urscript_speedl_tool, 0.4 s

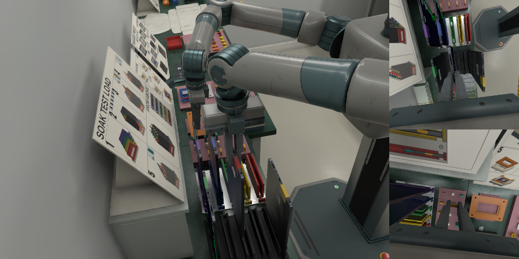R -74 740 885, -8 100 -1, -14 0 99, 20. L 36 566 529, 0 100 0, 99 0 14, 7. Camera 893, -7 65 75, 99 11 0

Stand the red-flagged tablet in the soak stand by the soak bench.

speedl(in_tool([0.001, 0.001, 0.001, 0.00, 0.00, 0.00]), a=5) # right
rq_move(254) # right
speedl(in_tool([0.242, 0.121, 0.001, 0.00, 0.00, 0.00]), a=5) # left
rq_move(254) # left
